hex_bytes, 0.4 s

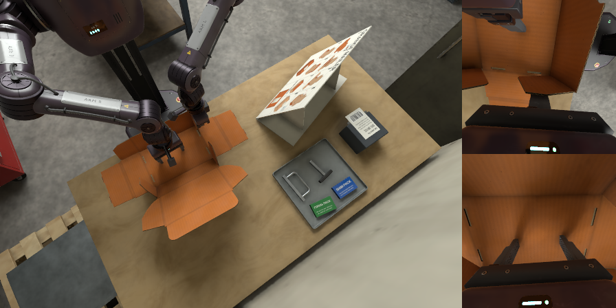R -228 890 300, 0 100 0, -83 0 -55, 84. L -117 860 420, 2 100 -3, -49 4 87, 0. Base. Camera 1786, 1 95 32, 100 -1 0

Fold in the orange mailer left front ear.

7FC7EB7FC7F98018003CA7EC805802800800800FFF800800800
